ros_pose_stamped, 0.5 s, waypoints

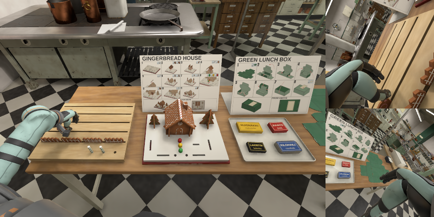R 395 -384 1277, -1 0 -100, 91 -42 -1, 81, tips 13 -10 103, 18 89 104, 3 90 105. L 340 577 941, 2 24 -97, -98 -18 -7, 26, tips 13 -20 105, 18 -58 106, 3 -59 105. Base. Camera 84 31 1486, 65 27 -71, 37 -93 -1
right_pose: {position: {x: 0.3947, y: -0.3841, z: 1.2770}, orientation: {x: -0.844, y: -0.536, z: 0.002, w: 0.003}}
right_gripper: {position: 0.0806}
right_thumb: {thumb_x: 0.0127, thumb_y: -0.0104, thumb_z: 0.1033}
right_index: {index_x: 0.0178, index_y: 0.0890, index_z: 0.1043}
right_middle: {middle_x: 0.0034, middle_y: 0.0896, middle_z: 0.1053}
left_pose: {position: {x: 0.3401, y: 0.5767, z: 0.9415}, orientation: {x: -0.765, y: 0.632, z: 0.070, w: 0.102}}
left_gripper: {position: 0.0258}
left_thumb: {thumb_x: 0.0127, thumb_y: -0.0202, thumb_z: 0.1046}
left_index: {index_x: 0.0176, index_y: -0.0585, index_z: 0.1056}
left_middle: {middle_x: 0.0035, middle_y: -0.0588, middle_z: 0.1052}
base: {forward: 0.0000, left: 0.0000, turn_left: 0.000}

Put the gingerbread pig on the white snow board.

right_pose: {position: {x: 0.3947, y: -0.3841, z: 1.2770}, orientation: {x: -0.843, y: -0.538, z: 0.004, w: 0.004}}
right_thumb: {thumb_x: 0.0126, thumb_y: -0.0103, thumb_z: 0.1033}
left_pose: {position: {x: 0.3297, y: 0.6350, z: 0.9295}, orientation: {x: -0.817, y: 0.566, z: 0.070, w: 0.081}}
left_gripper: {position: 0.0248}
left_thumb: {thumb_x: 0.0129, thumb_y: -0.0203, thumb_z: 0.1048}
left_index: {index_x: 0.0168, index_y: -0.0589, index_z: 0.1052}
left_middle: {middle_x: 0.0034, middle_y: -0.0590, middle_z: 0.1050}
base: {forward: -0.0001, left: 0.0001, turn_left: 0.000}
